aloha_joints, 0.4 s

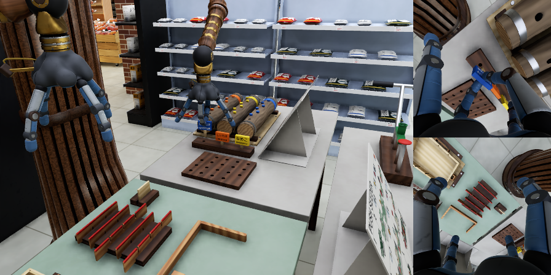R joints 92 60 -102 125 59 -97 -55, 474 -422 339, 0 0 -100, 0 100 0, 195, tips 0 -110 179, 109 0 179, 0 109 179, -109 0 179. L joints 52 71 -137 109 50 -57 2, 462 231 116, 0 0 -100, -25 97 0, 6, tips 0 14 175, 125 0 174, 0 -12 174, -123 0 174. Torso joints 643. Base. Camera 1100 -882 621, -45 79 -41, 87 48 -2
[0.912, 1.235, -2.385, 1.906, 0.876, -1.001, 0.036, 0.03, 0.000, 0.014, 0.175, 0.125, 0.000, 0.174, 0.000, -0.012, 0.174, -0.123, 0.000, 0.174, 1.597, 1.054, -1.789, 2.178, 1.026, -1.698, -0.967, 1.00, 0.000, -0.110, 0.179, 0.109, 0.000, 0.179, 0.000, 0.109, 0.179, -0.109, 0.000, 0.179, 0.643, 0.000, 0.000, 0.000]

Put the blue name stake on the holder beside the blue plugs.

[0.925, 1.316, -2.364, 1.932, 0.951, -0.982, -0.252, 0.00, 0.000, 0.001, 0.167, 0.130, 0.000, 0.170, 0.000, 0.007, 0.162, -0.122, 0.000, 0.175, 1.597, 1.054, -1.789, 2.178, 1.025, -1.698, -0.967, 1.00, 0.000, -0.110, 0.179, 0.109, 0.000, 0.179, 0.000, 0.109, 0.179, -0.109, 0.000, 0.179, 0.643, 0.000, 0.000, 0.000]
